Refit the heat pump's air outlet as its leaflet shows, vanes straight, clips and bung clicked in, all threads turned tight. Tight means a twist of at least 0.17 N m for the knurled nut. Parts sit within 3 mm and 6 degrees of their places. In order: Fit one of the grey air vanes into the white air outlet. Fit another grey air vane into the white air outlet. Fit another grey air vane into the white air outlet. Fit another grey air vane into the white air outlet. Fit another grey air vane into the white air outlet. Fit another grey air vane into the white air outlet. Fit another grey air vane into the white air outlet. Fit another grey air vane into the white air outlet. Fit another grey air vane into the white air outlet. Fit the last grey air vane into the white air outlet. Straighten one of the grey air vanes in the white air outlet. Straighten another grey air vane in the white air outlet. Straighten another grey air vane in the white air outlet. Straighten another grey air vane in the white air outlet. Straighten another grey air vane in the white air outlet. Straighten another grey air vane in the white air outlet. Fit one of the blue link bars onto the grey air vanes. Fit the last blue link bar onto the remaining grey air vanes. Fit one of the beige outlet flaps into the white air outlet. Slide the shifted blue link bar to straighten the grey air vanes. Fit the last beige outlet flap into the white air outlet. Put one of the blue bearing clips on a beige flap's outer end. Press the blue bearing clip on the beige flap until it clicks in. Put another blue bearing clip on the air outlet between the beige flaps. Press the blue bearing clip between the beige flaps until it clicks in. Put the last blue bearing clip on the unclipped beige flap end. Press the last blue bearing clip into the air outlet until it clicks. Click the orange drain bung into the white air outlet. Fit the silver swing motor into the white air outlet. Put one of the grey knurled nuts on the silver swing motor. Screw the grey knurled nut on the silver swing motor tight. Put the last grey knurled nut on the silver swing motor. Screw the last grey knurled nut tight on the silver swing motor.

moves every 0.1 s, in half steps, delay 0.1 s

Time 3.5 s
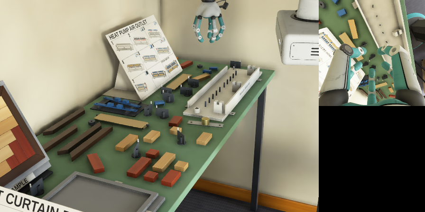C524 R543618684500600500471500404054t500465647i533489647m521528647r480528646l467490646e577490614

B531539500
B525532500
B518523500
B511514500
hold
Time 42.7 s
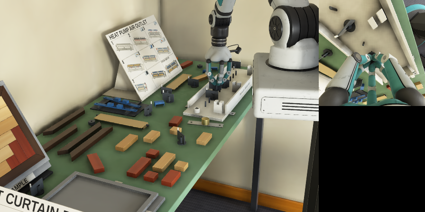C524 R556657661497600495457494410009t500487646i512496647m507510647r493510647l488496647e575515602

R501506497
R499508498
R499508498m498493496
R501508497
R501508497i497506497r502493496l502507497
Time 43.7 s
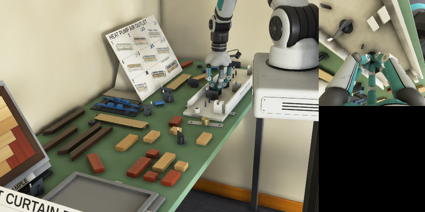C524 R556662661497600494456494410009t500487646i512496646m508510647r493510647l488496646e574519605

R499506498
Rm498492496r501492496
hold
R499498498
Rr500492497
Ri497507498l501507499
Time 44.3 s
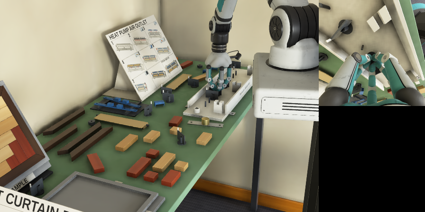C524 R556663661497600495456494410009t500487646i512496646m508510647r493510646l488496646e574519605

Rm497492496
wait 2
Rt500497500i501506498m499495497r498495497l498505499
R501498497t500493500i505504498m502499497r495499497l493504499
Rt500490500i510503498m504503497r492503497l488502499
R499496498t500489500i515501498m508507497r490507498l483501499
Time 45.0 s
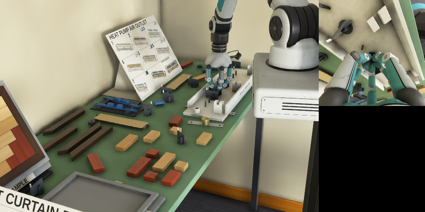C524 R556663661497600495456494410018t500481646i515497645m509512645r489512645l484497645e574519605

R501490497t500489500i518498499m510511498r489511499l481498499
R500480496t500489501i520495500m512514500r489514500l480496499
R500466496t500491500i516494501m507512503r495512502l485494500
R495454498i505494502m503507503r499507503l496494502
R479462496i498496502l503496502
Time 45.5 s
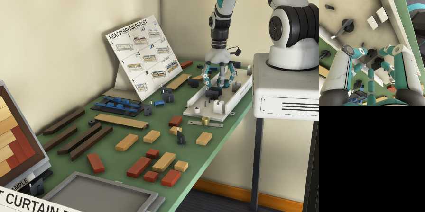C524 R556658661497600495456494410052t500467647i538492645m521527645r478527645l462492645e574516603

R457478492502502499500
R422492489502504499500i496500501l504500501
R395496486503506498500l502500500
R379500481503506498500
R374500479503506498500
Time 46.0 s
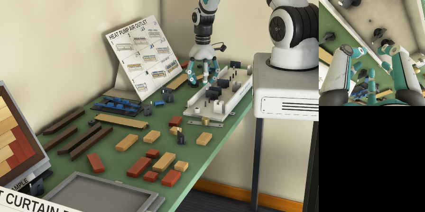C524 R533654658499600497453497412054t500465646i533490647m521528646r479528647l466489647e563515598

R379498481503506498500
R392500483504506500500
R421508487
R454516492503502501500
R479518496
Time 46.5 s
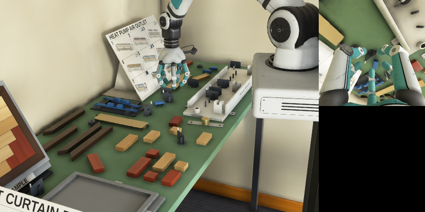C524 R508656654500600500449500414054t500465646i533490647m521528646r479528647l467489646e551521596

R494516497
R502508499
hold
hold
hold
R502502499t500503500i496501500m498498500r502497500l503501500
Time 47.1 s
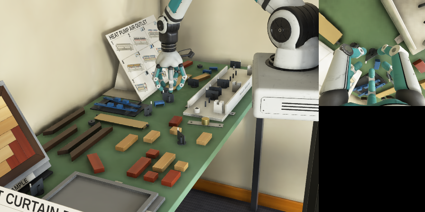C524 R507658654500600500449500414054t500465646i533490647m521528646r479528647l467489646e550523597

R503506498t500506500i493502500m496495500r504495500l506502500
R503512498t500509500i490503500m495493500r506492500l509503500
R503518498t500511500i489503500m494491500r507491500l511503500
R502522499t500511500i489503500m493491500r507490500l511503500
R502522499t500511500i489504500m493491500r507490500l512504500
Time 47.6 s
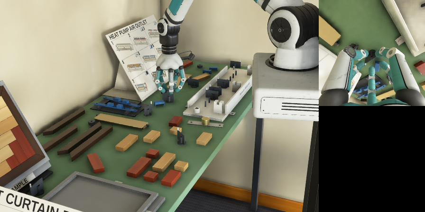C524 R508662654500600500449500414033t500476646i522493647m515521646r485520647l476492647e549525598

R501518497i494502499m493491500r504495499l510503500
R501512497500500500500t500505500i494502499m497496500r504495499l505502499
Rt500504500m497496500l504501500
Rt500503498i494502497m498497497r503496497l505502497
R502498499t500505496i490503494m495492494r506492494l509503494
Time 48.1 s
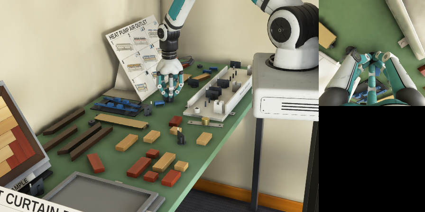C524 R508666654500600500449500414013t500487647i513495647m509512647r491512647l487495647e548527599

Rt500508494i487505491m492489491r508488491l513505491
Rt500504497i491504495m495493495r505492495l508504495
Rt500499501i499501500m500499500r500498500l501501500
hold
hold
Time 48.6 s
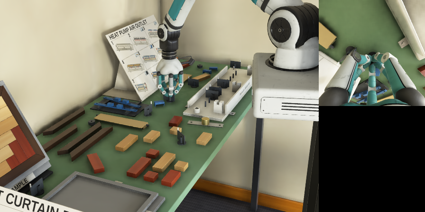C524 R508666654500600500449500414010t500488645i510495645m507511645r493511645l489495645e548527599

hold
R502490499
R508478502
R526450513
R550428527500498500500
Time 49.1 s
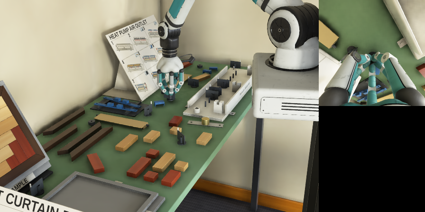C524 R510661656500600500449500414010t500487646i511495646m508511645r493511646l489495646e550524598

R581420546500496500500
R606428562
R620454570499496498500
R624478573499494498500
R624494573
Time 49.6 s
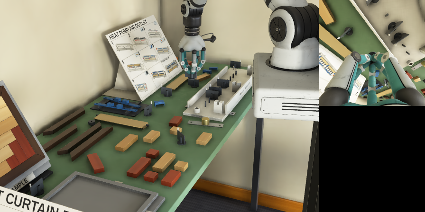C524 R534647670500600500452500412010t500487646i511495646m508511645r493511646l489495646e563516599

R623498571500496500500
R620500570500496500500
R614506567502496499500
R591524552502496499500
R564542535
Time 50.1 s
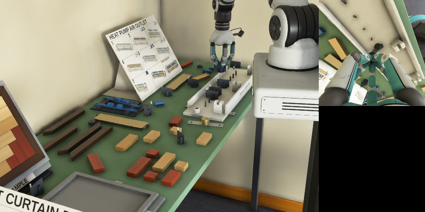C524 R567649690500600499456499410010t500487646i511495646m508511645r493511646l489495646e581524611

R533542518
R512528505
R502512499
hold
hold
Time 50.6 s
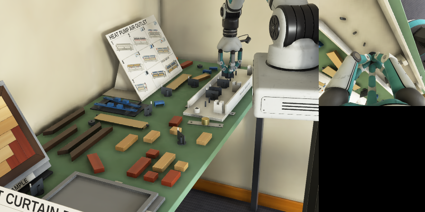C524 R572656693500600500456500410010t500487646i511495646m508511645r493511646l489495646e582529614

hold
R499500498
R497502499
R496504498498500501500
R496504497
R499506498498500501500
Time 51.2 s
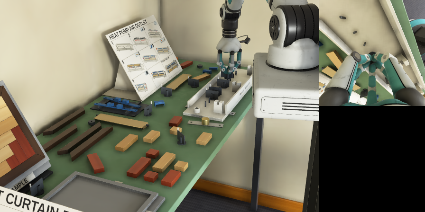C524 R571657693500600499456499410010t500487646i511495646m508511645r493511646l489495646e582530615

R501508497
R501508497
R501506497
R499506498
R502508499
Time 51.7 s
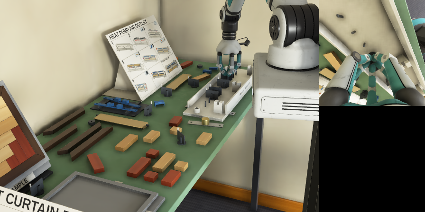C524 R571659693499600498456498410010t500487646i511495646m508511645r493511646l489495646e582532616

R502508499
R501508497
R499508498
R499508498
R502508499
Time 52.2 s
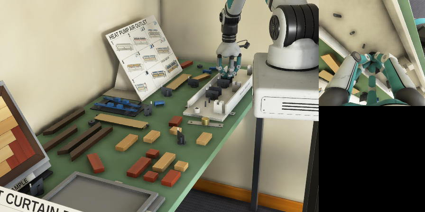C524 R571662693499600498456498410010t500487646i511495646m508511645r493511646l489495646e582534617

R501508497
R501506497
hold
hold
Rt500499500i500501499m500500499r500499499l499501499
R501498497t500490501i509498501m505507501r494507501l491498501
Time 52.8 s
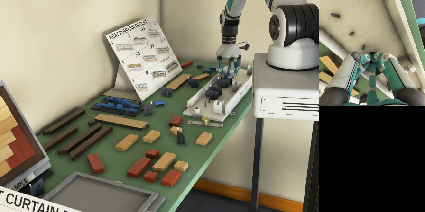C524 R571663693499600498456498410011t500487646i511495645m508511645r493511645l489495645e582535617

Rt500481501i519495501m511514501r488514501l481495501
R501496497t500480501i521494501m512516501r487516501l479494501
R501488497l485496501
R499474498
R497454495
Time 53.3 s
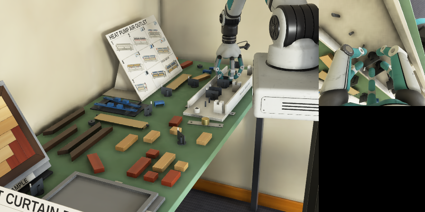C524 R571661693499600498456498410052t500465647i532489646m520528646r480527646l468490647e582533616

R490442487500502500500
R473452465500508500500
R453470437500514500500
R433486414500518500500
R422494399499522498500
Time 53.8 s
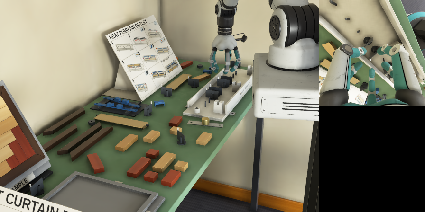C524 R563651683499600499450499414054t500465647i533489646m520528646r479528646l467490647e579523610

R418498392499524498500
R417498390498522501500
R417500390498522501500
R417500393500524500500
R417498393500524500500
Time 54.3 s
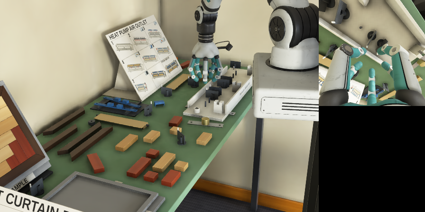C524 R541651655500600499432499426054t500465647i533489646m520528646r479528646l467490647e569511597

R417498390498524501500
R417498390498524501500
R418498392498524501500
R418498392498522501500
R418498392500522500500
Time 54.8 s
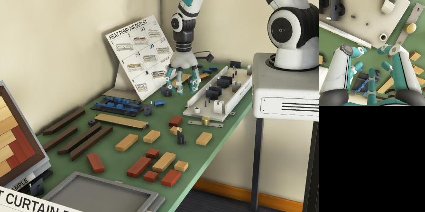C524 R518651626500600499418499443054t500465647i533489646m520528646r479528646l467490647e557506583

R417498393500524500500
R417498393498524501500
R417498393498524501500
R417498393498524501500
R417498393499524503500
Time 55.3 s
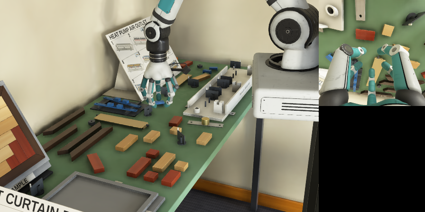C524 R493651594501600500406500465054t500465647i533489646m520528646r479528646l467490647e543505566

R417498393499524503500
R417498393498522501500
R415498394498522501500
R416500396498524501500
R416498396498524501500
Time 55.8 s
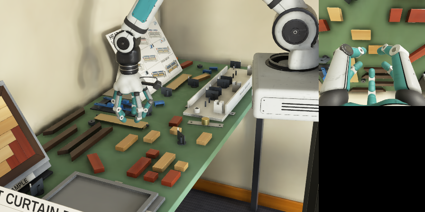C524 R473651568500600500401500483054t500465647i533489646m520528646r479528646l467490647e535508554

R415498394498524501500
R417498393498524501500
R418498395498524501500
R418498395498522501500
R418498395498522501500
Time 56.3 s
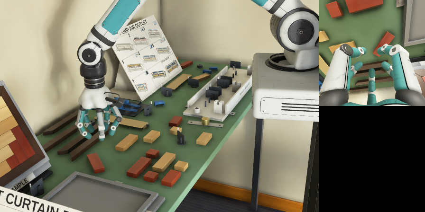C524 R450651539501600500400501506054t500465647i533489646m520528646r479528646l467490647e524517540

R418498395501524502500
R419498397501524502500
R419498397498522501500
R423498404498522501500
R430500409499520503500
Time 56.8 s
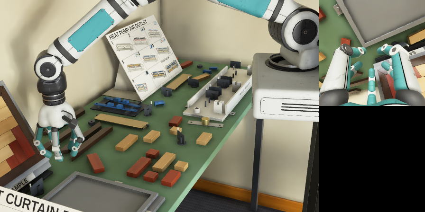C524 R425651507501600500404501529054t500465647i533489646m520528646r479528646l467490647e512538523

R444512426499516503500
R458526446499512503500
R477530472498508501500
R492524491
R500512500
